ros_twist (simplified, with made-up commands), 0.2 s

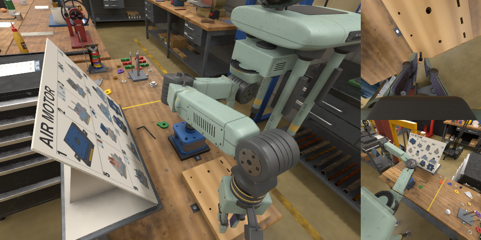R 597 405 65, 0 0 -100, -88 48 0, 16. Base. Camera 812 504 524, -39 -66 -64, -89 46 7

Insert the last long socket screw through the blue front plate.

twist: {linear: {x: 0.000, y: 0.000, z: 0.000}, angular: {x: 0.00, y: 0.00, z: 0.00}}
gripper: {position: 0.007}
cmd_vel: {linear: {x: 0.000, y: 0.000}, angular: {z: 0.00}}
